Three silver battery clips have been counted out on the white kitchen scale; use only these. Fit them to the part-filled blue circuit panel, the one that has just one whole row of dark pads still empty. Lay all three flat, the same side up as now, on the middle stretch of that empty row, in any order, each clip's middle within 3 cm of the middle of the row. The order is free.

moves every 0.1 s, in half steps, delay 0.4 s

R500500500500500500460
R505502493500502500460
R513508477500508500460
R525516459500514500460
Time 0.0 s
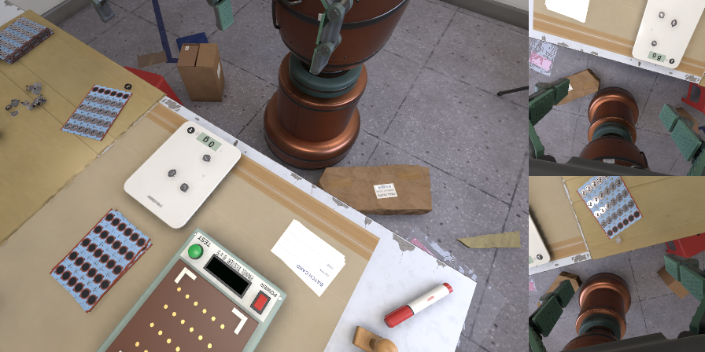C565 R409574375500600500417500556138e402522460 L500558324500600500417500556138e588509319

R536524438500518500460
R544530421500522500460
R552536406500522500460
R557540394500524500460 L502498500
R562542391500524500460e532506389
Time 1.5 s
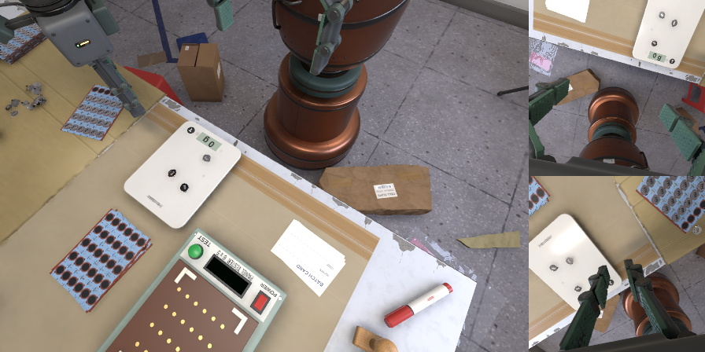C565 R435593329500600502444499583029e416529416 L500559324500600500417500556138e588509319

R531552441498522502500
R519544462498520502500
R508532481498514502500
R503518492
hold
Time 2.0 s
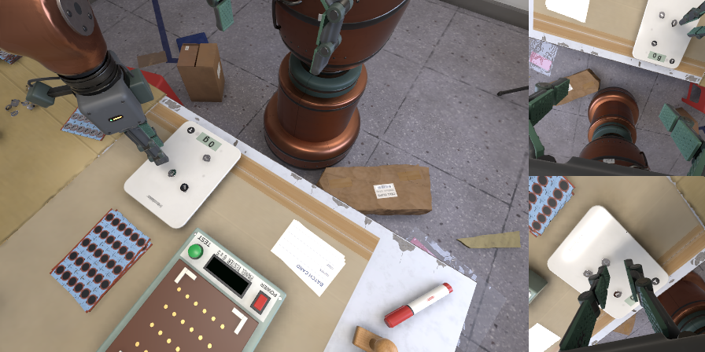C565 R445604311501600501457499590028e431537397 L500558324500600500417500556138e588509319

hold
hold
hold
hold
R500500500
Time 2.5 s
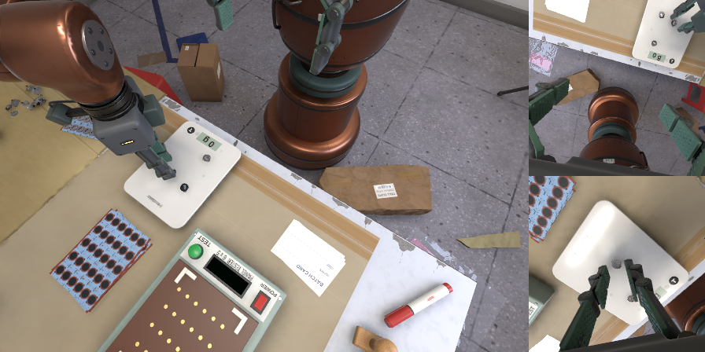C565 R447610307500600501466499594028e436541392 L500558324500600500417500556138e588509319

R500504500500492500500
R498508500500486500500
R498510500500480500500
R496510500500480500500
R498510500498478500500
R496512500500478500500
R496512500500478500500
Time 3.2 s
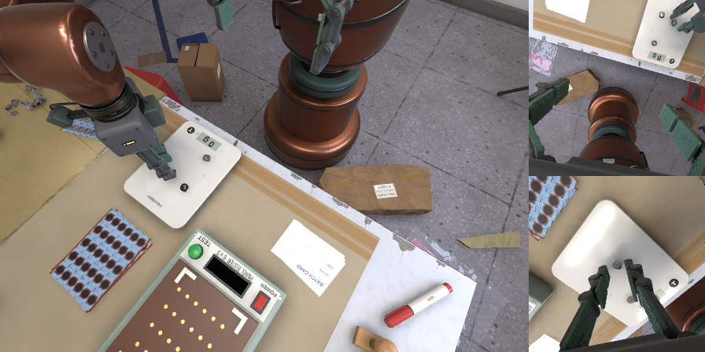C565 R447611306500600500462500592029e436542392 L500558324500600500417500556138e588509319

R496512500500480500500
R498512500
R500510500
R500510500
R500508500
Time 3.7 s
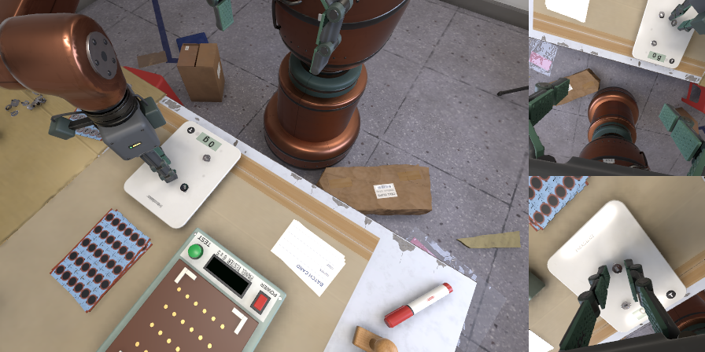C565 R446614306500600500448500585028e436543392 L500558324500600500417500556138e588509319

R500506500
R500506500
R500506500
R500506500
R500506502
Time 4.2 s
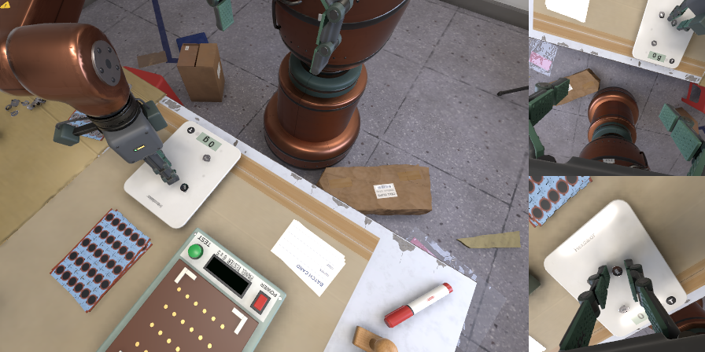C565 R446616306500600500444500583029e436545392 L500558324500600500417500556138e588509319

R500504502
R500506502
R500500500
hold
hold
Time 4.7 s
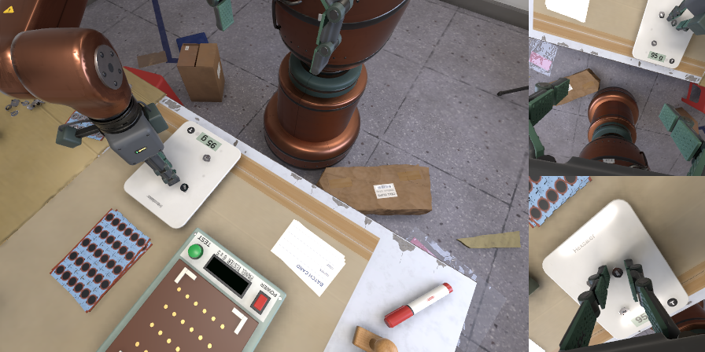C565 R446617306500600500444500583028e436545392 L500558324500600500417500556138e588509319

hold
hold
hold
R500500502500500500485
hold
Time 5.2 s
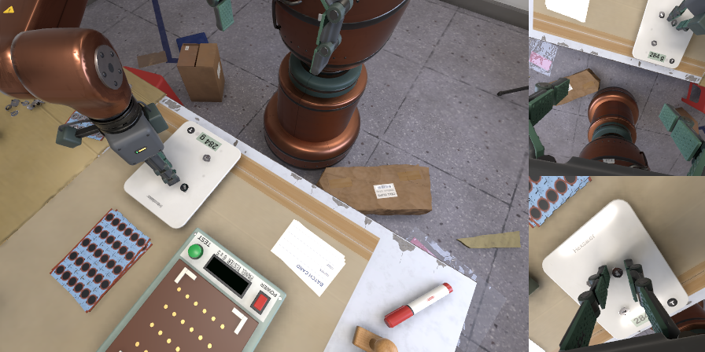C565 R446617306500600500444500583028e436545392 L500558324500600500417500556138e588509319

hold
hold
hold
hold
R500498500500498500495
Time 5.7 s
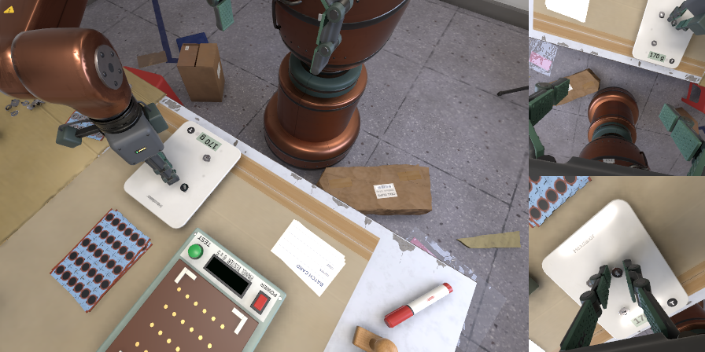C565 R446617306500600500444500583025e436545392 L500558324500600500417500556138e588509319

R500494500
R502486500
R497476508500504500500
R490468517500512500500
R474466535500522500500
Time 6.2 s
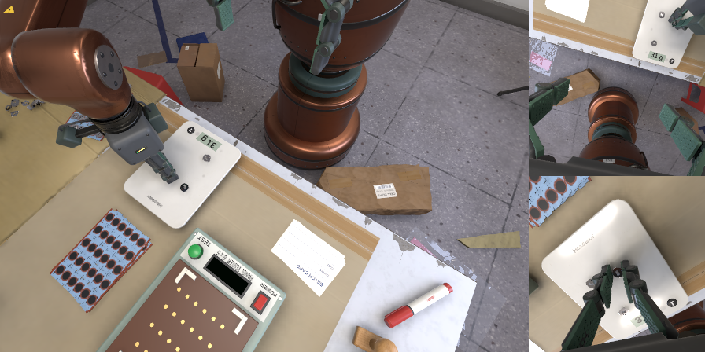C565 R446617306500600500444500583017e436545392 L500558324500600500417500556138e588509319

R457468557500530500500
R440474579500534500500
R426478596500536498500
R418484607502536498500
R414490612502538498500
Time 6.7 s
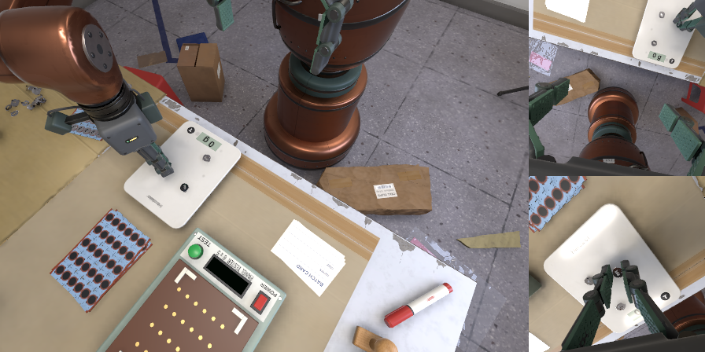C565 R444612309500600500450500587017e434543394 L500558324500600500417500556138e588509319

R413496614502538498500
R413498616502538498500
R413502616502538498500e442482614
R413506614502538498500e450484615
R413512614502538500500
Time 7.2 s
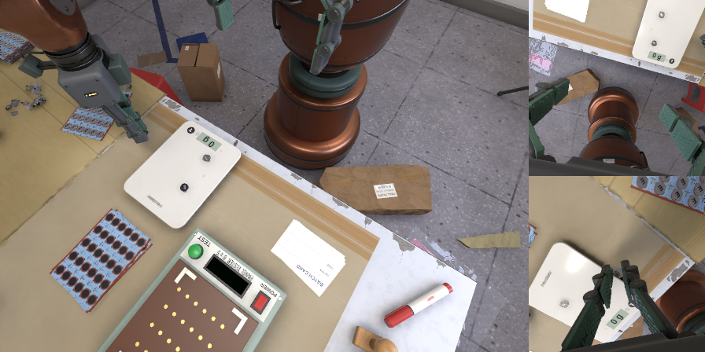C565 R429608328500600499473501596017e417537412 L500558324500600500417500556138e588509319

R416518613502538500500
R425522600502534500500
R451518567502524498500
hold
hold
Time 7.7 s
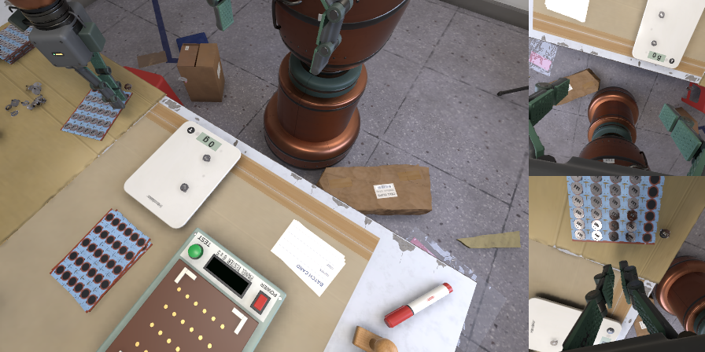C565 R411609351500600499500501600013e404534435 L500558324500600500417500556138e588509319

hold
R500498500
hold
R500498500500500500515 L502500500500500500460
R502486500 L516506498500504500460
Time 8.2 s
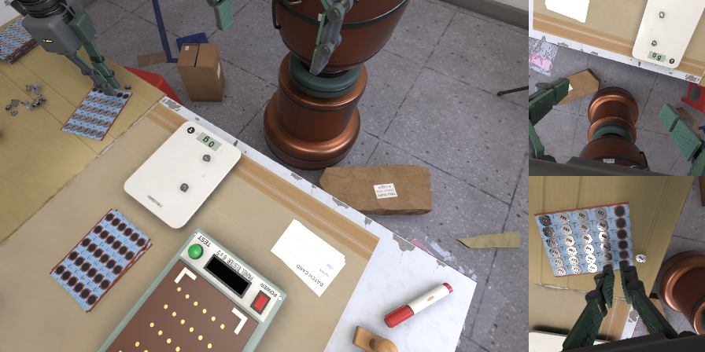C565 R403612361500600500513500599013e400535448 L500558324500600500417500556138e588509319

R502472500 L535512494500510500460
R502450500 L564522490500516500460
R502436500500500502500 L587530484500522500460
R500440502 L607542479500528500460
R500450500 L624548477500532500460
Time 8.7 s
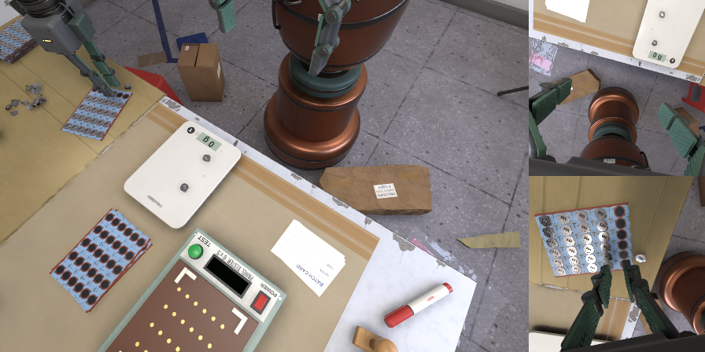C565 R403612361501600500513500599025e400535447 L501559324500600500418500557129e588509319

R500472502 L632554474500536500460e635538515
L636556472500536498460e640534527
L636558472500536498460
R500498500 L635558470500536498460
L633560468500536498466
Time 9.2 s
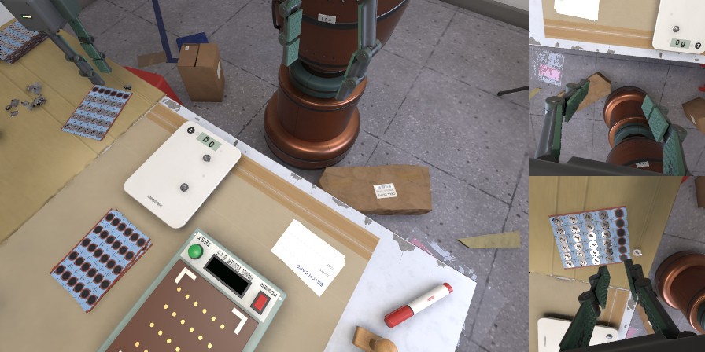C565 R403601362500600500513500599028e401531448 L520566321499600500429500571085e606514318

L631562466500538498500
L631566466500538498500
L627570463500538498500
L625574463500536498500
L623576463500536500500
